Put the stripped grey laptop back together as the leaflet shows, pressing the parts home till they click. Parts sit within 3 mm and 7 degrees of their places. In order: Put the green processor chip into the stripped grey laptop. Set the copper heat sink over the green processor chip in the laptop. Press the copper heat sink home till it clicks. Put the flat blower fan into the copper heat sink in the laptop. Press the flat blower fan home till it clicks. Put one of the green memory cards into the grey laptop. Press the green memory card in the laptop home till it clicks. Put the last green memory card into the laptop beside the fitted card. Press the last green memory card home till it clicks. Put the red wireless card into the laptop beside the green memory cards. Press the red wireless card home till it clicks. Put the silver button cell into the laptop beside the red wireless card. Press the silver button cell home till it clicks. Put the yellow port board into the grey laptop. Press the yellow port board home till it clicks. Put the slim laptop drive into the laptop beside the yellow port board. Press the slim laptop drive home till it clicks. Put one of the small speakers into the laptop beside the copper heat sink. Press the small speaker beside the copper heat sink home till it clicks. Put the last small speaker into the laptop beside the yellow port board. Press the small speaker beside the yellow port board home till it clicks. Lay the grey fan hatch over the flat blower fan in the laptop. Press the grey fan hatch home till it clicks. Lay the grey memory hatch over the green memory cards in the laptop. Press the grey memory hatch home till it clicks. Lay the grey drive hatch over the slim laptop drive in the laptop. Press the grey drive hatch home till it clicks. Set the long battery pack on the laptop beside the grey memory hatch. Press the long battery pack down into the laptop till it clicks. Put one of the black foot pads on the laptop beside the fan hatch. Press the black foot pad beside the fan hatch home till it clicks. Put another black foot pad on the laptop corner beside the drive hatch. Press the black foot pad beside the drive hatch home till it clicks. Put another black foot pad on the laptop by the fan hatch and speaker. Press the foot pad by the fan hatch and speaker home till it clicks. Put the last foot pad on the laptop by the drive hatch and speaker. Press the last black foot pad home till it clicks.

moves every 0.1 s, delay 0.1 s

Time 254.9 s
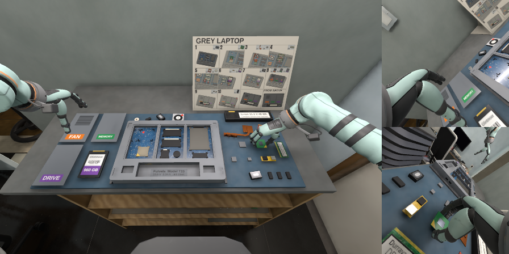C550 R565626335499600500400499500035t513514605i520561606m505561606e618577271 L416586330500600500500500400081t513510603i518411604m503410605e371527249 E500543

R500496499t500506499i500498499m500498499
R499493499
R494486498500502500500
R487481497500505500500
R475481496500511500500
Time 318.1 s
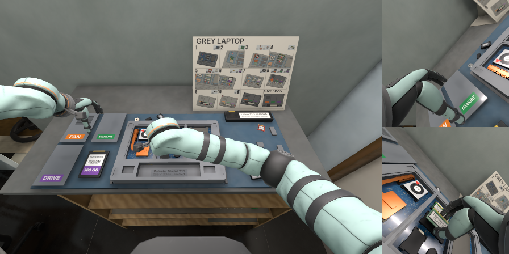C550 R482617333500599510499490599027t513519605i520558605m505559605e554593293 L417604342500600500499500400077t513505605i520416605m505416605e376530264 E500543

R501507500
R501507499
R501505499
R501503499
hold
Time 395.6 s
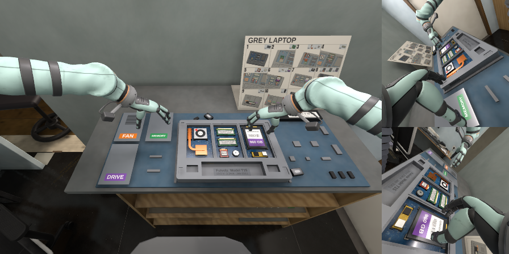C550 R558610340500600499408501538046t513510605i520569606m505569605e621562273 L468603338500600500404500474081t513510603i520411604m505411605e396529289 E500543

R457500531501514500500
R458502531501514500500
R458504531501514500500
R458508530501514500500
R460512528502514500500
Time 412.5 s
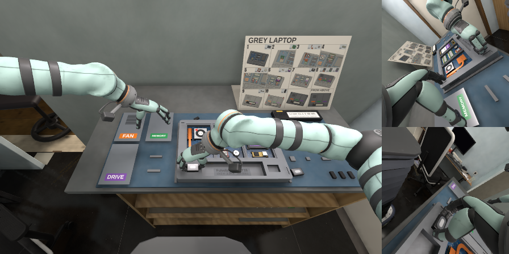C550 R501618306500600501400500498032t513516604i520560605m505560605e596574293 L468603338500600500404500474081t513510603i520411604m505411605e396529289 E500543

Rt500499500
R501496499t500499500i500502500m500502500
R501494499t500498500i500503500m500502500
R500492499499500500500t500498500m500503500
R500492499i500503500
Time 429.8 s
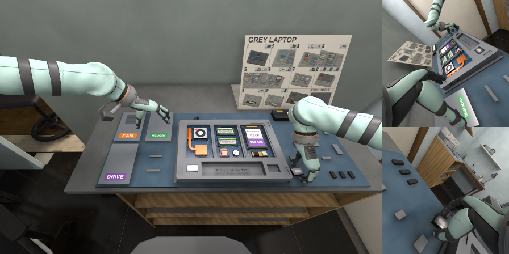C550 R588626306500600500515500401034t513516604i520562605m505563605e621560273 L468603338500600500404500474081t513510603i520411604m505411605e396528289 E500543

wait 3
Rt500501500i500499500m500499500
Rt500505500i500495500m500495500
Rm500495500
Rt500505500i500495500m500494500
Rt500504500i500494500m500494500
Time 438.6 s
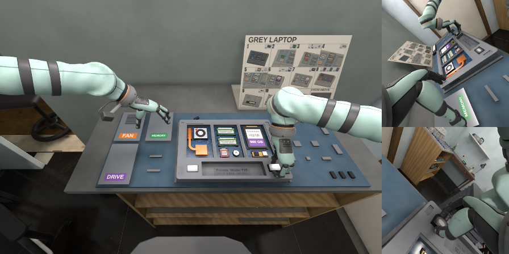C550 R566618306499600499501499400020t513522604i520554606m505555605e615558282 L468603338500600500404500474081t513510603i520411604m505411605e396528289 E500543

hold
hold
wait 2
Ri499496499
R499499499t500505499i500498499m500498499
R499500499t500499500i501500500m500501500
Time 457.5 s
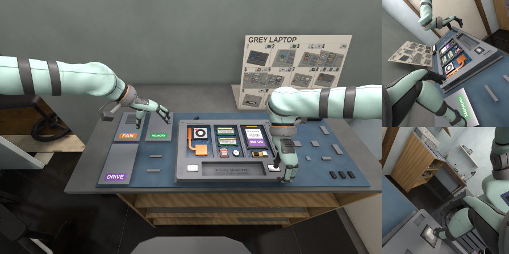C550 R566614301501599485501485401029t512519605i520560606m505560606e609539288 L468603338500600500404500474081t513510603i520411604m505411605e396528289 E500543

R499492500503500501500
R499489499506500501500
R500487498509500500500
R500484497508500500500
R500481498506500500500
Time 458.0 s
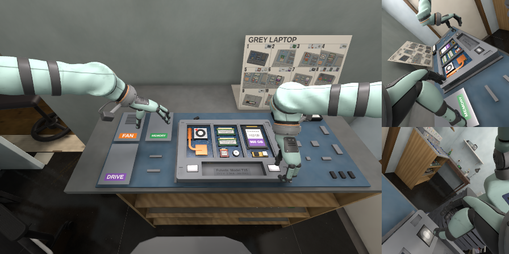C550 R566610301500600494501494400029t512519605i520560606m505560606e611536284 L468603338500600500404500474081t513510603i520411604m505411605e396528289 E500543

R500482499
R500486499
R499492499
hold
hold
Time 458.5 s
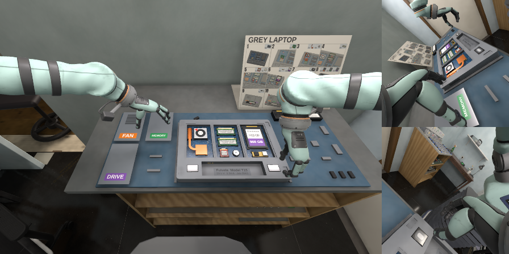C550 R565603301500600500501500400029t512519605i520560606m505560606e613531281 L468603338500600500404500474081t513510603i520411604m505411605e396529289 E500543

hold
hold
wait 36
R496499501500502500500t500502500i500498500m500498500 L496499500500499499500t500496501i500503501m500501500
R491499503500504500500m500498499 L491500503501498498500t500489501i500509501m500506500
R483499507499508500500t501507499i500496499m500496499 L483502507501497497500t500485501i500514501m500512500
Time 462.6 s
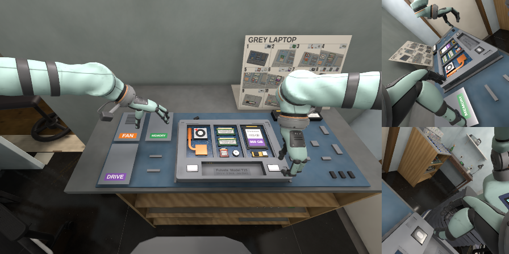C550 R564603302500600499498499400026t512520605i520559606m505559605e612532283 L466603339501600501404502472080t513506604i520415605m505412605e394530288 E500543

R475499511498513500500t500501500i500499500m500499500e488514515 L476504510501496496500t499487500i500512500m500512500
R471500514499515500500t501505499i500497500m500498500e494538513 L473506512502496495500t499489500i500511500m500512500
R470501514499515501500t500500501i500499500e495551511 L472507512502495495500t500488500i500511500m500512500
R470501514498517501500t500503500e489540512 L471508512502494495500t500487500i500512500m500512500
R462501519498521501500t500499500 L467508515503494494500t500488500i500511500m500512500e484528487
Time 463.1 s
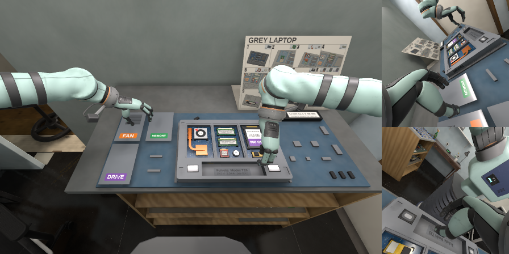C550 R550604309499600496474496404020t513524605i520556605m505556605e609545288 L454607345509600503407510465045t513488605i520432606m505430605e388536284 E500543

R452502523498525502500 L461512517503493493500t500491500i500508500m500512500e484539486
R447502525498527502500 L458515518504492493500t500497500i500506500m500505500e488541488
R447502525498528503500 L460516518504493493500t500497500i500504500m500505500e493540489
R448503525498528503500e474517513 L468515514503494494500t500497499i500503499m500502499e498537492
R449503525498528503500 L477514510503495496500t500498500i500502500m500503500e501531495
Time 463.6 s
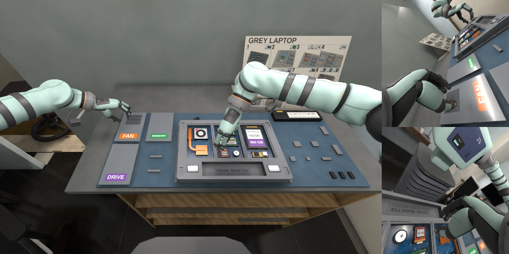C550 R523606322494599492432490428020t513523604i520556605m505556605e596555297 L433615356522597511414524454023t513478605i520443606m505442606e381555276 E500543

R450503525499528504500 L486510506502497498500t500497499i500502499m500502499e503522498
R450503525500527504500 L494507502t501494498i500503499m500503499e503514500
R449504525500527504500 L499505500501499500500t500501500i500499500m500501500e503510501
R449504525501528504500 L501502499t500502501i500499501m500500501e502507501
R449505524501528504500 L501499499i500498501m500499501e502504502
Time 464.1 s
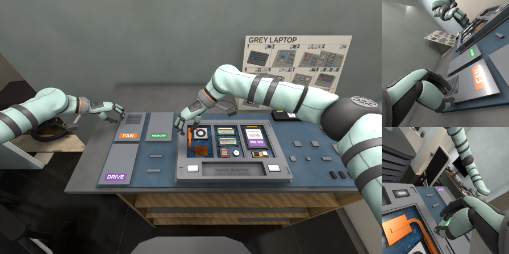C550 R494609336485599494406483472020t513523604i520556605m505556605e580561303 L427620358524596514417528451017t513475604i520445605m505445605e381566274 E500543

R449506524501528504500
R449506525502528504500
R450507524502528504500
R453508522503526504500
R456509520503523504500
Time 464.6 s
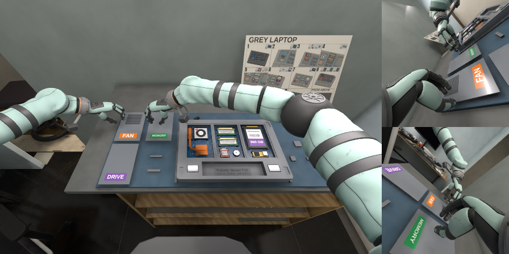C550 R465613350478597503405478522020t513523604i520556605m505556605e560560306 L427620358524596514417528451020t513477605i520444605m505445605e381566274 E500543

R464509516503519503500e452494494
R474508512503515502500
R485506507502510502500
R494506503502505501500
R499504500
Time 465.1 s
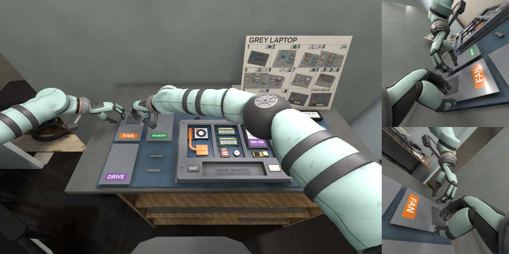C550 R450619358476596512416473547020t513523604i520556605m505556605e538558304 L428621358524596514417528451020t513477605i520444605m505445605e382566274 E500543

R501502499
hold
hold
hold
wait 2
R502497496 L503498499
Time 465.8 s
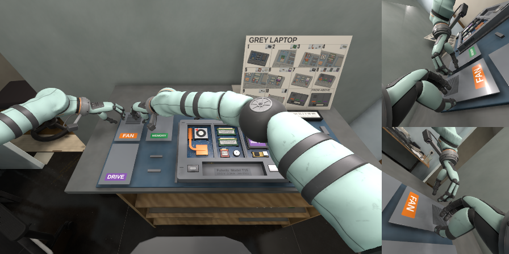C550 R449620359476596513416473547020t513523604i520556605m505556605e536560303 L427620358524596514417528451020t513477605i520444605m505445605e382566274 E500543

R503497496
L502498498
hold
L501498499
hold
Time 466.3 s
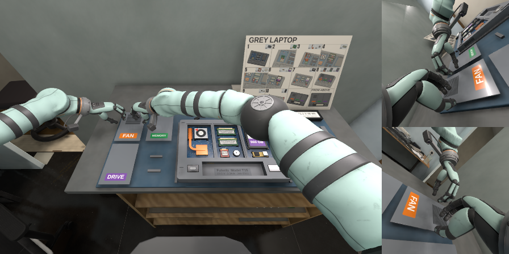C550 R450620358476596514416473547020t513523604i520556605m505556605e537559303 L428620358524596514417528451020t513477605i520444605m505445605e382566274 E500543

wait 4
R501501498 L502501499
R501504499 L503504499
R502505499 L503505499e505510502
R502504498 L502504499e505511501
R501502497500501500500 L501502499500500501500e504508501
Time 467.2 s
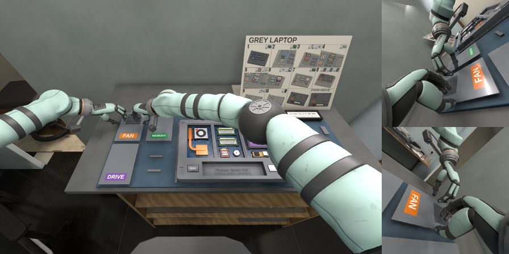C550 R450623359476596513416473547020t513523604i520556605m505556605e536562302 L429623358524596514417528451020t513477605i520444605m505445605e382568274 E500543

R501501497 L501501498e502505501
R500499498 L502500499e502502502
R498498498 L504499499
R498497498 L505498499
R498498497t500501500 L504498499
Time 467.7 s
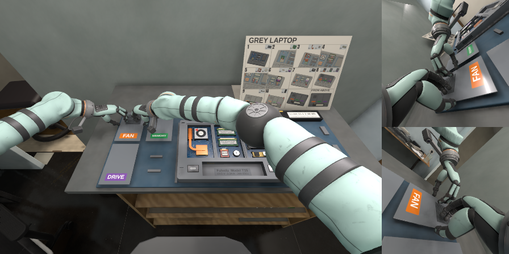C550 R449624359476596513417473548021t513522604i520556605m505556605e535563302 L429624359523596514417527451021t512478605i520444605m505445605e383570274 E500543

R498498497 L504498499
L504499499t501498499
R500498498t502502500 L503498499t502498499
R500497498 L502497499t502497499
R501494498t503503500 L501494499
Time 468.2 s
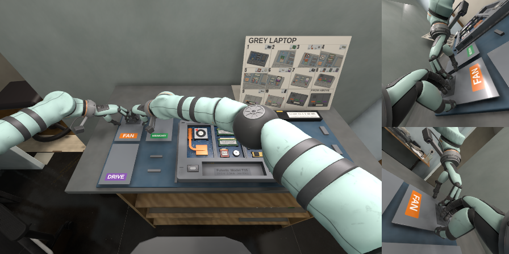C550 R448624359477596513416473548022t511521605i520556605m505556605e533563301 L430624359523596514417527451022t511479605i520444605m505445605e383570275 E500543

R501491498t503504500 L501491499t503496500
R501489498 L502490498t503495500
R502489497t503505499 L502489498
R502490497t503506499 L502490499t503494499
R501492497 L501492499
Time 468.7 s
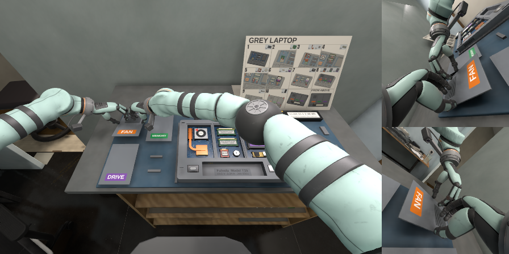C550 R448620359477596514417473548023t512521605i520556605m505556605e535560302 L430620358523596514417527451022t512479605i520444605m505445605e382568274 E500543

R500494498 L501495499
Rt503507498 Lt503494499
R501498497
R501498497
Rt503507498 L503498498t503493498
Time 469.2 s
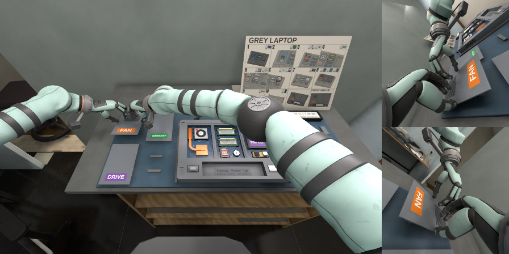C550 R448619359477596513416473548022t512522605i520556605m505556605e535559302 L430618358523596514417527451022t512479605i520444605m505445605e382567274 E500543

R503494497 L505495498
R507490495 L508492497t504492498
R515488492501500500500t503508499e514476507 L518489494
R524487490e518462506 L527487491501500499500t504492498
R530489487t504509499e520464505 L531488489t504491498
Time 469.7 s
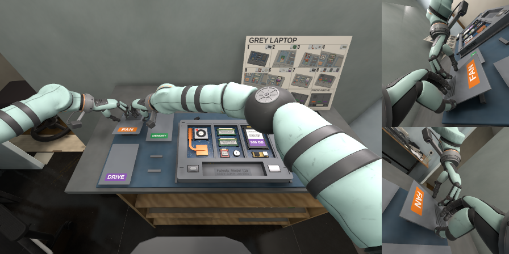C550 R451616358477596514416473548022t512521604i520556605m505556605e539552304 L434616357523596514417527451022t512479605i520444605m505445605e381565274 E500543

R531490485500500500500e535487506 L532490488501500499500
R531491485t504509498e546506506 L533491489t504491498
R538491485501500500500t505509498e551507503 L540491488501500499500
R545491483 L547491485
R548491482501500500500t505509498 L550491483501500499500t504491498
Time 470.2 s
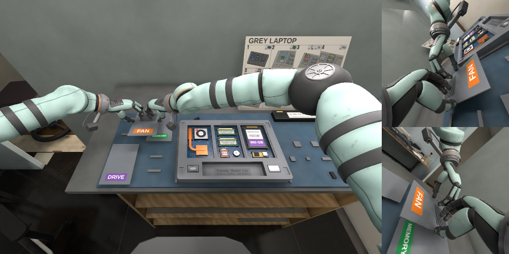C550 R469611352478596516416473547021t512522605i520556605m505556605e560545307 L451612352524596516417529452021t512478604i520444605m505445605e382561276 E500543

R548492481501500500500 L551491482502500499500e514485519
R548494481501500500500 L552493482t504491498e518487522
R548495482 L552494482501501498500
R549496482501500499500 L553496482501501498500
R548498482 L552498482502500499500t505490499
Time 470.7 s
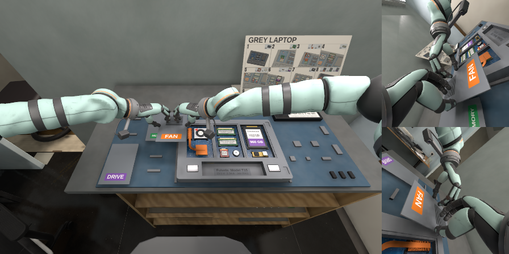C550 R496607343478596519416472547021t513523605i520556605m505556605e589545301 L477608343525595518417531453021t512478604i520444605m505445605e388554285 E500543

R541501485 L545500485
R532504487500499500500t504509497 L536502488501500498500t505490498
R521505491 L524504491501500498500
R510505495500500500500t504510497 L513505494
R503504497 L507504497
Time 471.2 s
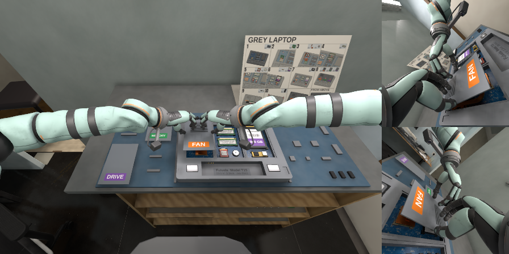C550 R516609337479596520416472546021t513522604i520556605m505556605e606543290 L498610337526595520418532454021t513477605i520444605m505445605e399566292 E500543

R500503498 L503503499
hold
Lt505490497
hold
Rt505511498
Lt505489497
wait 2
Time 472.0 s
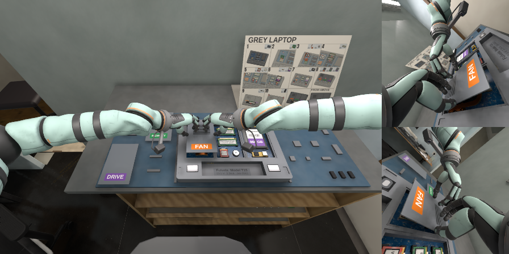C550 R518611336479596520416472546021t512522605i520556605m505556605e607544289 L499611336526594520418533454021t513477605i520444605m505445605e400568292 E500543

hold
Rt505511497
hold
R497501499501500501500 L501501498501499500500
R495504499501499501500 L499503498
R496504499t505511497 L499504499501499500500
R497504499 L501504499
R497503499t505511497 L501503499t505489497
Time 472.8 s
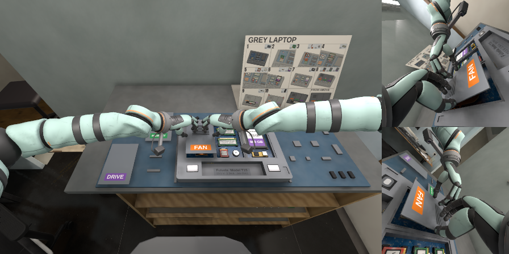C550 R517612336479596520415472545021t513523604i520556605m505556605e607546290 L499613336525594521418533453020t513477604i520444605m505445605e400570291 E500543

R497501499
R496500501 L500500501
R494499502 L498499503
R495500501501500501500 L499499502
R497501500502500502500t505513497 L501500500502500501500
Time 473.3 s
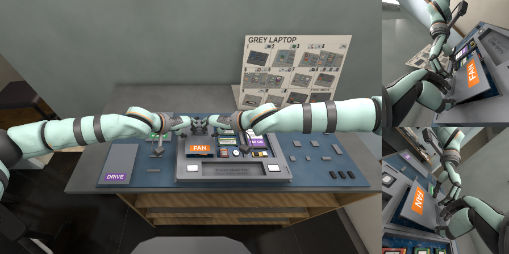C550 R516614337479596520415472545022t513522605i520556605m505556605e606547291 L498614337525594522418533453020t513477604i520444605m505445605e399570291 E500543

R498502498504500502500 L502502498504500501500
R498503497506500502500 L502503497505500500500t503489497
R498503496506500502500t505515496 L502502496506500500500t503489497
R499502496506500501500 L502502496506499500500t503489497
R501501497505500501500 L501501497505499499500t503489497
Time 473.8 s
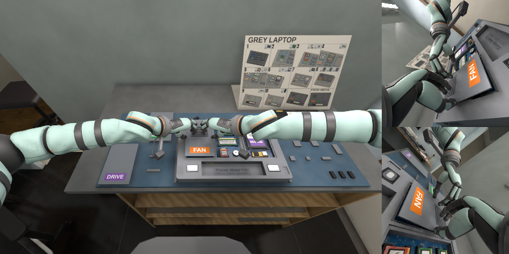C550 R516615337477593528416467542022t513521605i520556605m505556605e609555288 L498616337523593528417534456020t514477604i520444605m505445605e399574289 E500543

R502500498 L498499498502500499500
R503499499 L496499499
R504498500 L495499499t503492498
R504499499500500500500 L495499499
R503499499t501506498 L495498499t501497499
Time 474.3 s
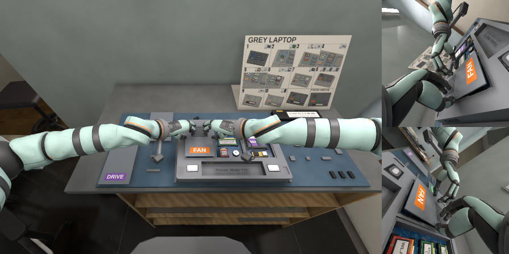C550 R518616336476592531416464541015t516529603i520556605m505556605e611558285 L496616336524592532417536457014t515471603i520444605m505445605e398576287 E500543

R502498499t500503499 Lt500499500
R501496499t498500500 L498497499t499503501
Rt498498501 L499497499t498507502
Rt497496501 Lt498507502
Rt498492502 L500498499t498506501
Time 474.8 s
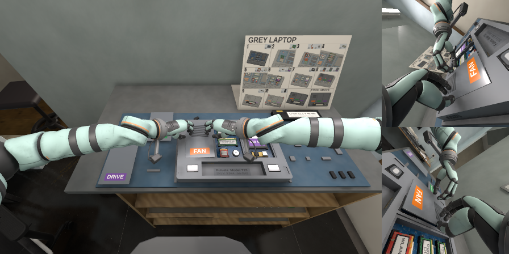C550 R519615336476592531416464541011t515532602i520556605m505556605e612557285 L495616336524592532418536457014t515471603i520444605m505445605e397575287 E500543

Rt498492502
hold
hold
R499499500
R498499501 L499499499
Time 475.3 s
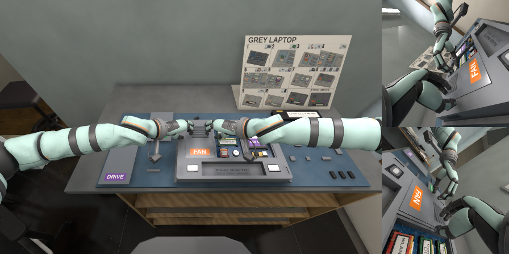C550 R519615336476592531416464541020t513523605i520556605m505556605e612557285 L495616336524592532418536457020t513477604i520444605m505445605e397575287 E500543

hold
hold
hold
R492499499497499499500 L494493499
R483499500493498498500 L487486499
R474499500489498496500 L478482499
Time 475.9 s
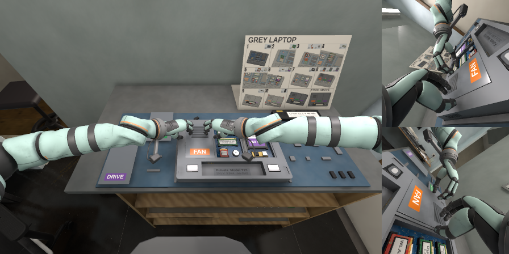C550 R517616337477593529416466541020t513523605i520556605m505556605e610556287 L494615336524592532418536457020t513477604i520444605m505445605e395574287 E500543

R468498500487497495500 L470481499
R472497500489498496500e458464525 L464480499
R480497500492499497500 L463482499
R490499499 L472486498
R498503499 L482491498
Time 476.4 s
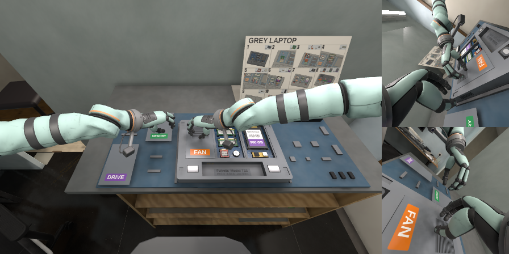C550 R504616337482598510412480543020t513523605i520556605m505556605e591540299 L478606336524592532418537457020t513477604i520444605m505445605e384559279 E500543

R502507499 L492495499
R502510499500500500500
R501513499
R500515500
R499515501t500495501
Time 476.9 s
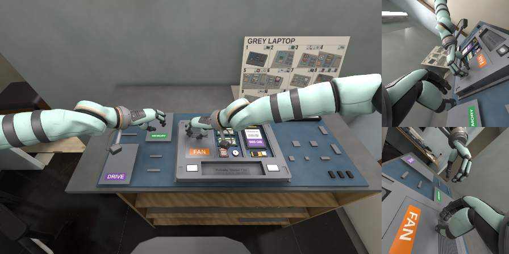C550 R503618338483598509412481543017t512527603i520556605m505556605e589541302 L472603337524592532418537457020t513477604i520444605m505445605e380555278 E500543

R498513502t500493502
R498507502t501492503
R498499502t501491503
R499491501t501491503 L499499501
R500485499t500492502
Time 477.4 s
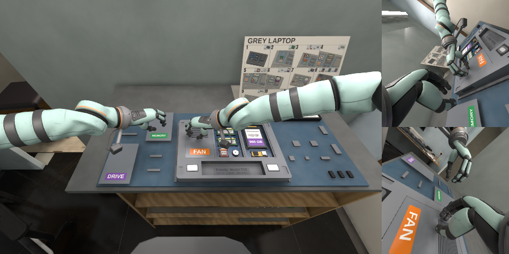C550 R503618338483598508412482543018t513525604i520556605m505556605e589540301 L472604337524592532418536457020t513477604i520444605m505445605e381555278 E500543

R501487497t500499500
R501493497t500503499
Rt500504499
hold
hold
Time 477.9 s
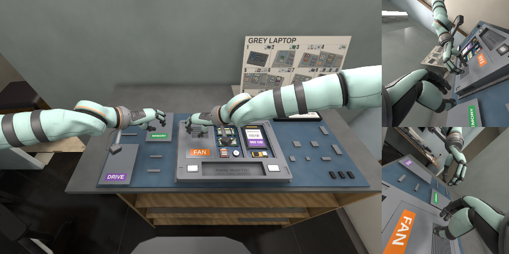C550 R503614337483598509412481543022t513521605i520556605m505556605e589537300 L472603336524592532418536457020t513477604i520444605m505445605e381555277 E500543

hold
hold
L502499498
hold
L501499499
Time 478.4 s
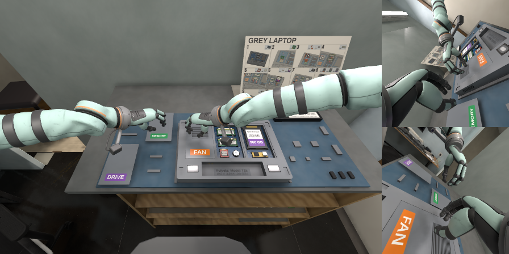C550 R503614337483598509412481543021t513522605i520556605m505556605e590537300 L472604336524592532418536457020t513477604i520444605m505445605e381555277 E500543

hold
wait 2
Le500514498
Le499525495
Le501528494
Le502529494
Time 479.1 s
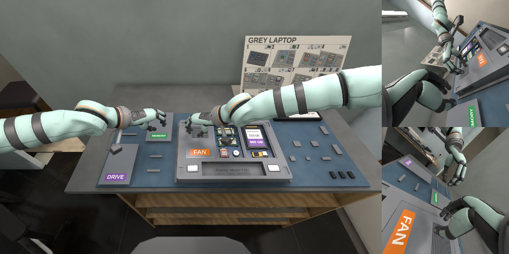C550 R503614337483598509412481543021t513522605i520556605m505556605e589537300 L472603336524592532418536457020t513477604i520444605m505445605e381560275 E500543

Le503525495
hold
hold
hold
hold
Re505510499
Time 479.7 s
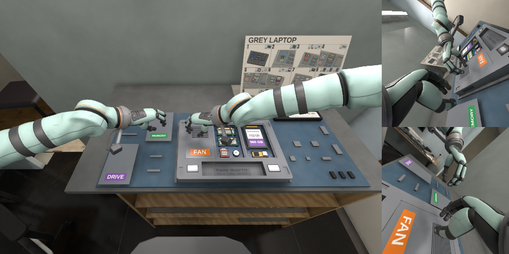C550 R503614337483598509412481543021t513522605i520556605m505556605e590537300 L473604336524592532418536457020t513477604i520444605m505445605e381569273 E500543

Re512524497
Re515532495
Re513538494
Re511542492
Re508545490
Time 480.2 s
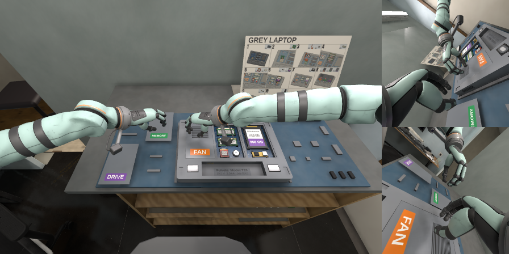C550 R503614337483598509412481543021t513522605i520556605m505556605e595550298 L473604336524592532418536457020t513477604i520444605m505445605e381569273 E500543

Re504547489
R500499499e500548488
Re495548487
Re493540488
hold
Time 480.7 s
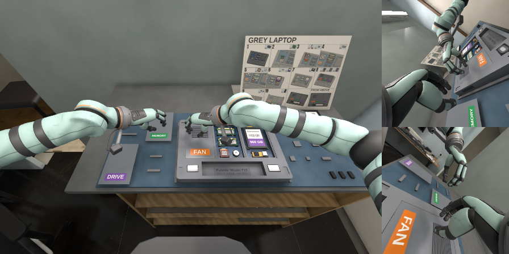C550 R503614337483598508412481543021t513522605i520556605m505556605e597575291 L473604336524592532418536457020t513477604i520444605m505445605e381569273 E500543

hold
hold
hold
R499495501 L498500503
R497492503 L495502508498500500500
